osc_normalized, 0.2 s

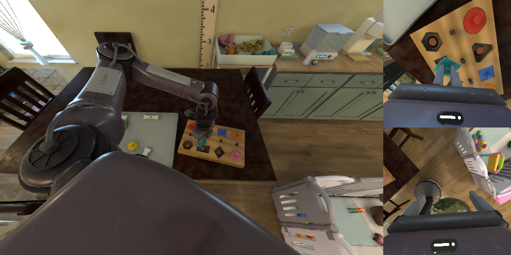R 431 -409 300, 0 0 -100, 0 -100 0, 110. L 412 184 101, 0 1 -100, 99 -15 0, 15. Base. Head 35 55. Camera 115 40 674, 47 33 -82, 57 -82 0

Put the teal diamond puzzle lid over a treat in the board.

[0.000, -0.002, -0.001, 0.000, 0.000, 0.000, -1.00, 0.056, -0.282, -0.006, -0.003, -0.002, 0.228, 0.81, 0.000, 0.000, 0.000, 0.000, 0.000]
